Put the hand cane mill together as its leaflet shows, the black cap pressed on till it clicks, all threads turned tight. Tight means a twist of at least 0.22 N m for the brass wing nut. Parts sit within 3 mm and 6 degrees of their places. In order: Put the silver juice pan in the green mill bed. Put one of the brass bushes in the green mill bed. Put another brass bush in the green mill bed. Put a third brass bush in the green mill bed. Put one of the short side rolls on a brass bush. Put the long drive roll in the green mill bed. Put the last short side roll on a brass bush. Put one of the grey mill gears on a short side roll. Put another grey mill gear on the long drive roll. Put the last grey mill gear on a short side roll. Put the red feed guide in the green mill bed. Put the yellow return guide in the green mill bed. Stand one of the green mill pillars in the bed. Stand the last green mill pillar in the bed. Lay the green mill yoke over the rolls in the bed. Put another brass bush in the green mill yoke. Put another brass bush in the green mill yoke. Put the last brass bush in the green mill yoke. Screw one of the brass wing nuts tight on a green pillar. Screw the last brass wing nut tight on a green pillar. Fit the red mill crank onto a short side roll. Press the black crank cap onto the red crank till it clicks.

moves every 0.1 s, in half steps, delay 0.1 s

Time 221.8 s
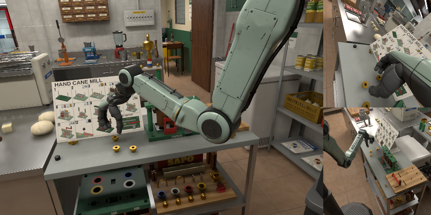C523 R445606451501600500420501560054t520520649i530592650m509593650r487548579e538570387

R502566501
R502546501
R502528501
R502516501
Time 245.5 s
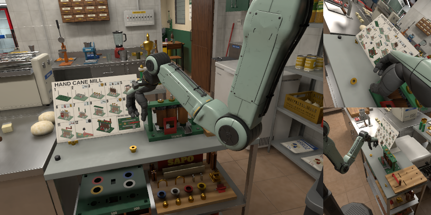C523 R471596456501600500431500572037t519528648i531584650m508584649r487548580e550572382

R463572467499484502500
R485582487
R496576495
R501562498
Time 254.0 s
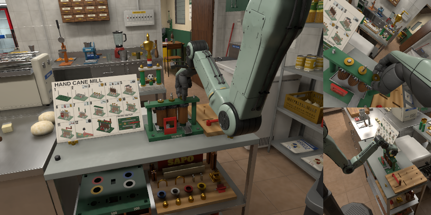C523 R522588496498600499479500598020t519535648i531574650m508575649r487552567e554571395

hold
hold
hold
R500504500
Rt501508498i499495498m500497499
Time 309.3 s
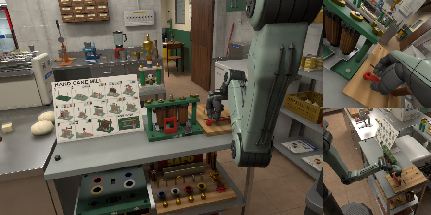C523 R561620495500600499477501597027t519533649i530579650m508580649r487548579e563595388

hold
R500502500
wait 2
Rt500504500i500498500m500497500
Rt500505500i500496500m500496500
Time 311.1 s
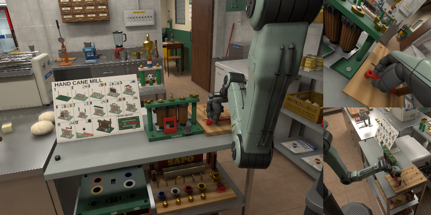C523 R561622495500600500477500597012t520542648i531573649m508573649r487548574e563595387

R500454500r500501497
R500430500
R500410500r500501497
R500398500
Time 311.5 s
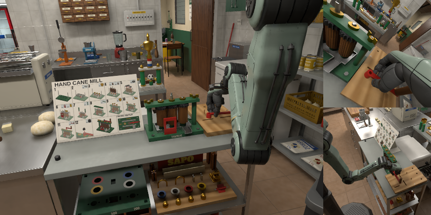C523 R561609495500600500478500597012t520542648i531573649m508573650r487549571e564594391

R497394501
R496392500r500501498
R474406501
R439428502499500497500
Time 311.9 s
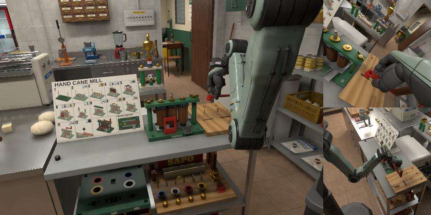C523 R560586495500600500478500597012t520542648i531573649m508573650r486551568e565590404

R409450501500500496500
R396466500500500496500
R392476500
R393478501501500498500
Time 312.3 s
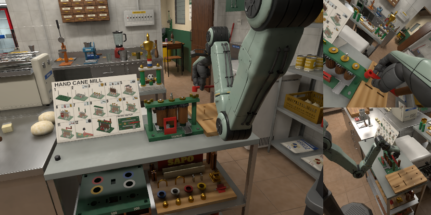C523 R540576495503600500478500598012t520542648i531573649m508573650r486551567e558587413

R401478500501500498500
R410480499501500498500
R431490500501500498500
R459504499
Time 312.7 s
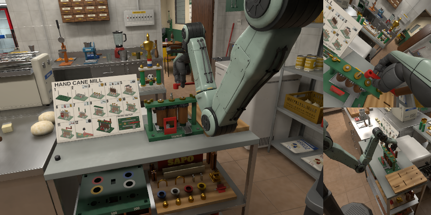C523 R519572495504600501478500598012t520542648i531573649m508573650r486551567e546584417

R484512500
R498514499
R500508500
R500504500
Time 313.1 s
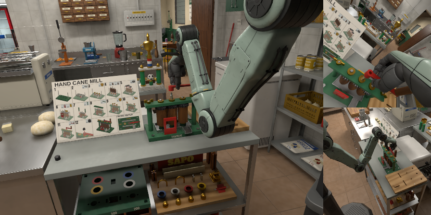C523 R516575495504600501478500598012t520542648i531573649m508573650r486551567e544584416

Rm499486493r500501500
hold
R501498498501500498500
hold
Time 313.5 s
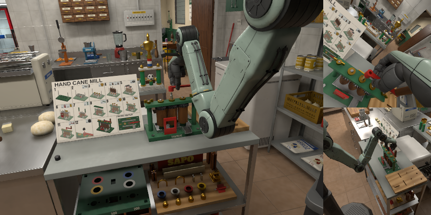C523 R516575495504600501478500598012t520542648i531573649m508573649r486552567e544584416

hold
hold
hold
R501502498504500500500
R502504497507500500500
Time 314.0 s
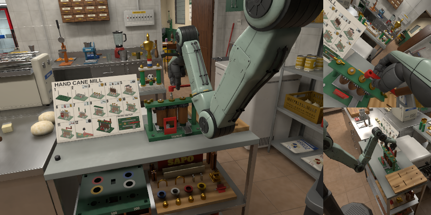C523 R516575495505600502478499598012t520542648i531573649m508573649r486552567e544584415

R503502495505500499500
R502504497504500498500
R500508500
R500510500
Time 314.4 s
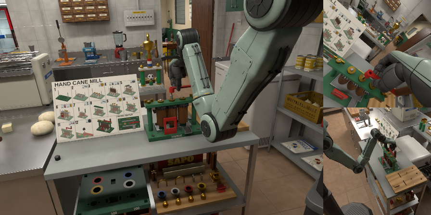C523 R516576494506600506478496597012t520542648i531573649m508573649r486552567e544586412

R500510500
R500510500
R498510499
R498510499
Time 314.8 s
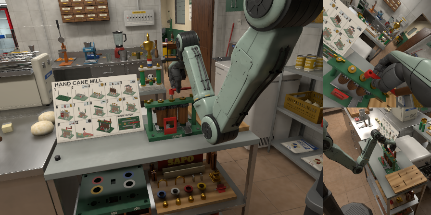C523 R516579495506600506478496597012t520542648i531573649m508573649r486552567e545587410

R500510500
R501508498
R501508498
R500510500
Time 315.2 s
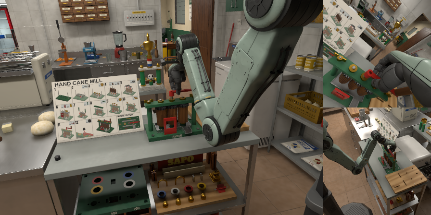C523 R516581494506600506478496597012t520542648i531573649m508573649r486552567e546588409

R500510500
R500510500
R501510498
R501510498
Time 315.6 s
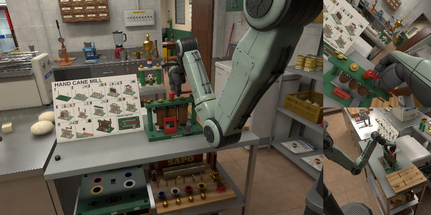C523 R516583495506600506478496597012t520542648i531573649m508573649r486552567e546588407

R500508500
R500506500
hold
hold
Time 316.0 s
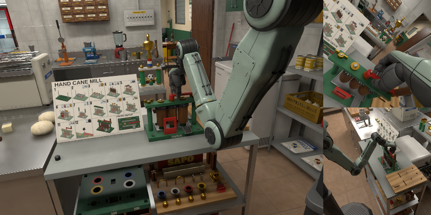C523 R516585495506600506478496597012t520542648i531573649m508573649r486552567e547589406

hold
hold
hold
Rt502525490
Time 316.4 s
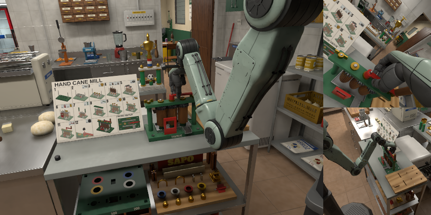C523 R516585495506600506478496597012t520542648i531573649m508573649r486552567e547589406

hold
hold
hold
hold
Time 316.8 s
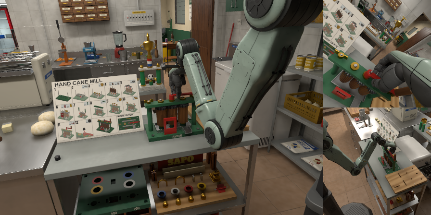C523 R516585495506600506478496597012t520542648i531573649m508573649r486552567e547589406

hold
hold
hold
hold
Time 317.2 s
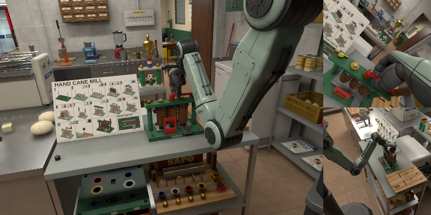C523 R516585494506600506478496597012t520542648i531573649m508573649r486552567e547589406

hold
hold
hold
hold
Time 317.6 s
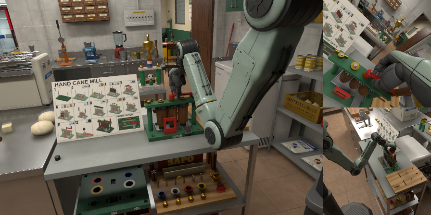C523 R516585495506600506478496597012t520542648i531573649m508573649r486552567e547589406

hold
hold
hold
hold
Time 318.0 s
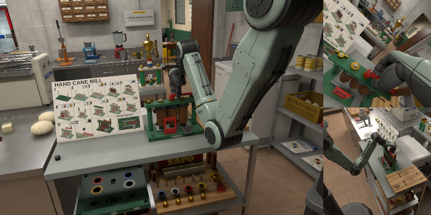C523 R516585494506600506478496597012t520542648i531573649m508573649r486552567e547589406

hold
hold
hold
hold
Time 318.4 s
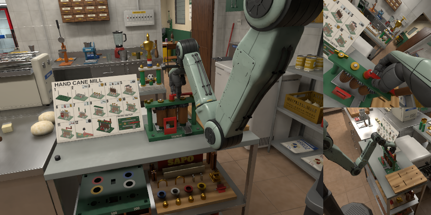C523 R516585494506600506478496597012t520542648i531573649m508573649r486552567e547589406

hold
hold
hold
hold
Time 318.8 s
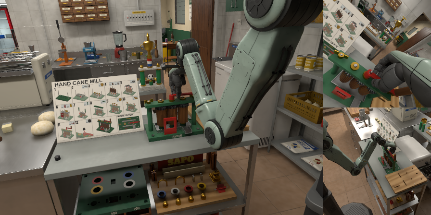C523 R516585495506600506478496597012t520542648i531573649m508573649r486552567e547589406

Rm499485492
hold
hold
Rt502524491m499486493
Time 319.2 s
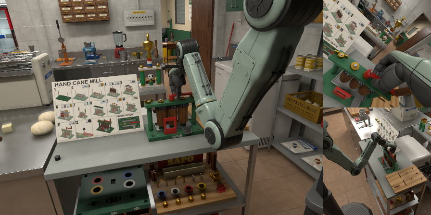C523 R516585495506600506478496597012t520542648i531573649m508573649r486552567e547589406

R500500500t501512496i499494498m499493497
Rt500500499i500501500m499500500
Rt500499500m500501500
Ri500501500
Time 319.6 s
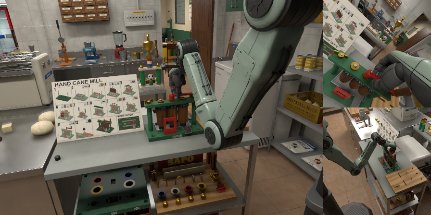C523 R516585495506600506478496597014t520540648i531574649m508574650r486552567e547589406

Rt500499500i500501500m501501500
Ri500501500m500501500
Rt500496500i500504500m500504500
hold
Rt500496500r500499502
Rt500497500r500498506
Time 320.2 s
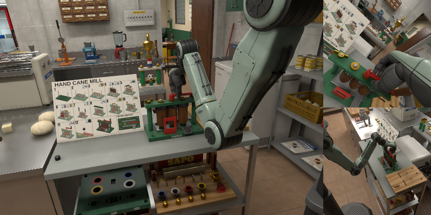C523 R516585495506600506478496597022t520537648i531578649m509578650r486552567e547589406

R500490500
R500476500r500499507
R493458496m500501500r500499506
R482442487r500499506
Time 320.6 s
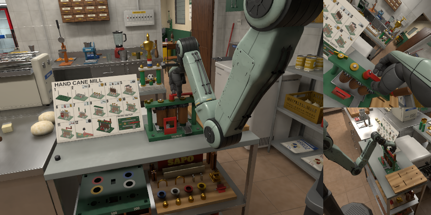C523 R516583495506600506478496597026t520534648i531579649m509579650r487550574e546588407

R461458471500498500500
R437496450t500499500
R420522438
R417528436
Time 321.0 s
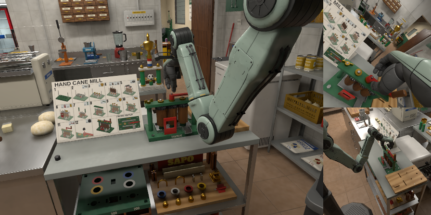C523 R508575488506600506477495597026t520534648i531579649m509580650r487549579e541586409

R417530440500498500500
R415534447499494502500
R413534455497488501500
R410532460497484501500
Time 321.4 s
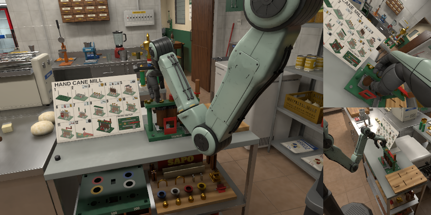C523 R489582475506600506475495597027t519533648i531579649m509580650r487549579e536589399

R405532464496480502500
R405532469496476502500
R404532470496476502500
R403530472496476502500
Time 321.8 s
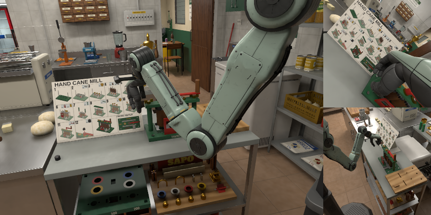C523 R468589466505600505461497592027t519533648i531579649m509580650r487549579e531589395

R405530473498474503500
R403532472498474503500
R403532472498474503500
R405532473498474503500
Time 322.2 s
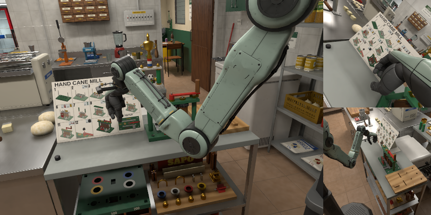C523 R446597460504600504445499583027t519533648i531579649m509580650r487549579e524586395

R404530475498474503500
R404532475498474503500
R402532474498474503500
R402530474498476503500
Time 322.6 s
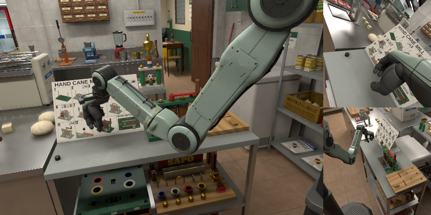C523 R425604453503600502429500571027t519533648i531579649m509580650r487549579e516582396

R404530475498476503500
R405530473498474503500
R407530474498476503500
R408528475499476506500
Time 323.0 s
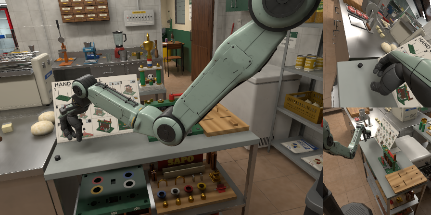C523 R403611447502600501417501556027t519533648i531579649m509580650r487549579e505575397

R423528481499480506500
R445528487498486503500
R469524494500492504500
R490518501
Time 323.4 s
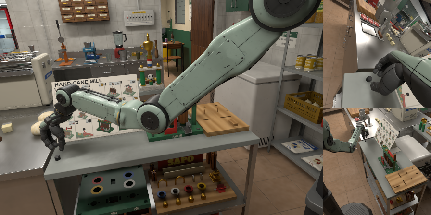C523 R386618442501600500410501543027t519533648i531579649m509580650r487549579e494565399

R500510504
R502504504500500500500
hold
hold
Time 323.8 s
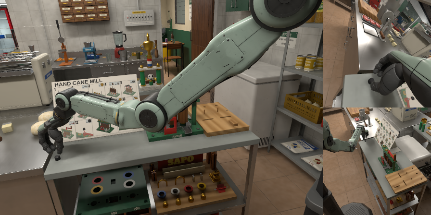C523 R385621441500600500409500542027t519533648i531579649m509580650r487549579e493565399

hold
hold
hold
R500510500
R499520502
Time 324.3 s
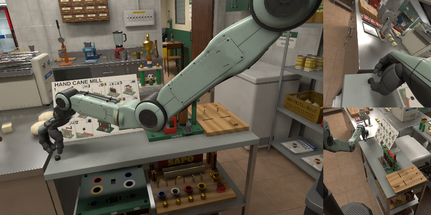C523 R385621442500600500409500542027t519533648i531579649m509580650r487549579e493565399

R499528502
R500532500
R500528500
R500520500
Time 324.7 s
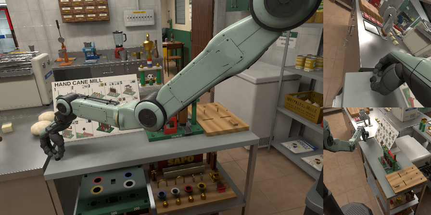C523 R385627442500600500409500542027t519533648i531579649m509580650r487549579e493565400

hold
hold
R500492500t500502500m499499500
R500482500t501506499i499498500m499497499r500500497
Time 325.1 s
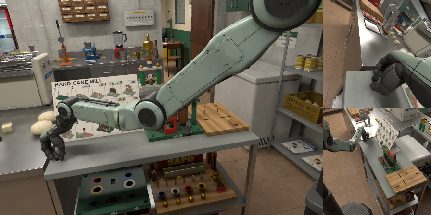C523 R385629442500600500409500542027t519533648i531579649m509580650r487549579e493564400

R500470500500502500500t501511498i499496499m499494498r500500496
R503466499t500498501i500501501m500501501r500500501
R500470500
R500480500i501503501
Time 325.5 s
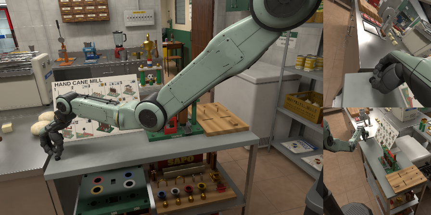C523 R385624442500600500409500542017t520540647i530577649m508576649r487549577e493565399

R500488500m500501500r500500501
hold
hold
hold
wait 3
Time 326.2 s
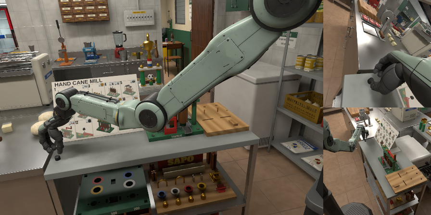C523 R385621442500600500409500542027t520533649i531580650m508579650r487549580e493565399

R500510500
R500522500
R500530500
R500532500
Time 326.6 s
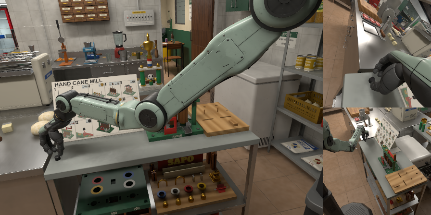C523 R385624442500600500409500542027t520533649i531580650m508579650r487549580e493565399

R500528500
R500520500
R500510500
hold
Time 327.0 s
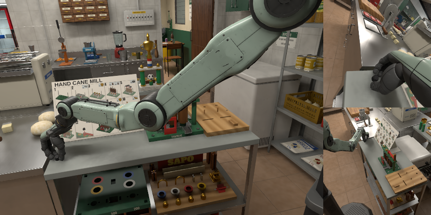C523 R385629442500600500409500542027t519533649i531580650m508579650r487549580e493564400

hold
Rt500504500i500496500m500496500
R500504500500498500500t500506500i500494500m500495500
Rm500495500
Rt500506500i500494500m500495500
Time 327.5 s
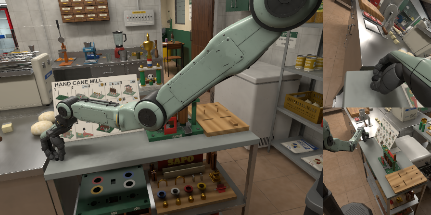C523 R385629442500600500409500542023t519534649i531577650m508576650r487549580e493564400

Rt500506500i500494500m500495500
R500504500t500506500i500494500m500495500
Rt500503499i499498499m500499499
Rt501514495i498494497m500495497r500500498
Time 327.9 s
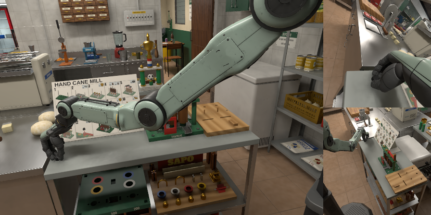C523 R385629442500600500409500542014t519537650i531571651m508571650r487549580e493564400

Rt502525491i498489496m500490495r500500496
Rt504533487i497485494m499486493
Rt503531488r500500496
Ri497485494r500500497
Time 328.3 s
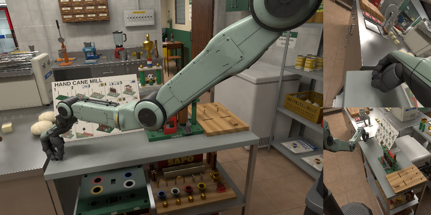C523 R385629442500600500409500542011t520540648i531570650m508571649r487549577e493564400

R502494501r500500497
R502480501r500501497
R503456502500502500500
R511432504r500501497
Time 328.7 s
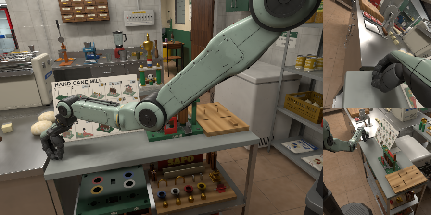C523 R385627442500600500409500542010t519541648i531570650m507571649r487549573e493565400

R526418510500504500500
R545416519498506499500r500501497
R563424527498508499500
R576436532500510500500
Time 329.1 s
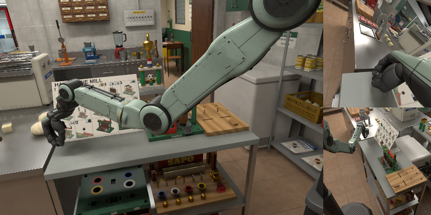C523 R391611444500600500411500545010t519541648i531570650m507571649r487550570e497568400

R587450536499510497500t504529489r500501499
R593462539499512497500
R594470540499512497500
R594474540499512497500
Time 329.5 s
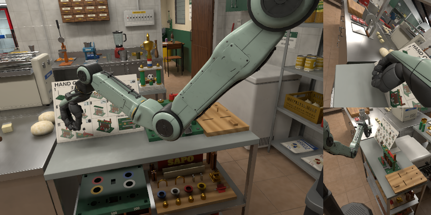C523 R409599452499600500415499552010t519541648i531570650m507571649r486551568e507575401

R596474541499514497500
R597476540499514497500
R597476540498512499500
R597476540498512499500
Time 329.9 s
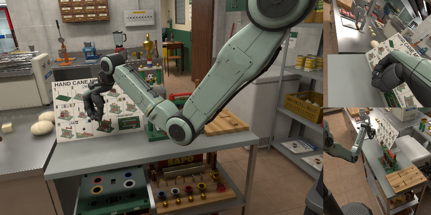C523 R431593461499600500420499560010t519541648i531570650m507571649r486552568e517580403

R598476542499512497500
R598476542499514497500
R596476541499514497500
R597476540499512497500
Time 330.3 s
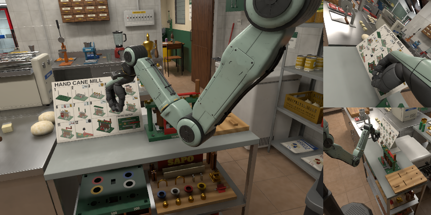C523 R452587470499600500427499568010t519541648i531570650m507571649r486552568e526583405

R597476540501512498500
R596476541501514498500
R596474541499514497500
R596474541498512499500
